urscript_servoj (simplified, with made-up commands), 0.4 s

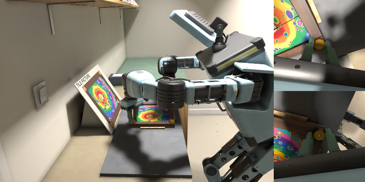R joints 110 36 -79 131 88 -99 156, 359 -117 55, 0 0 -100, -88 -48 0, 30. L joints 126 29 -98 90 -85 85 -157, 549 133 54, 0 0 -100, 61 79 0, 25. Torso joints 375. Base. Camera 410 1130 558, 11 -94 -33, -99 -9 -5
right: servoj([1.9145, 0.6213, -1.3733, 2.2897, 1.5350, -1.7357, 2.7245])
right: rq_move(186)
left: servoj([2.1914, 0.5035, -1.7074, 1.5790, -1.4755, 1.4865, -2.7328])
left: rq_move(197)
set_torso([0.375])
set_base([0.000, 0.000, 0.0000])

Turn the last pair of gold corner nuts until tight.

right: servoj([1.9143, 0.6213, -1.3732, 2.2898, 1.5349, -1.7360, 2.6985])
right: rq_move(173)
left: servoj([2.1921, 0.5039, -1.7087, 1.5787, -1.4749, 1.4860, -2.7124])
left: rq_move(173)
set_base([0.000, 0.000, 0.0003])
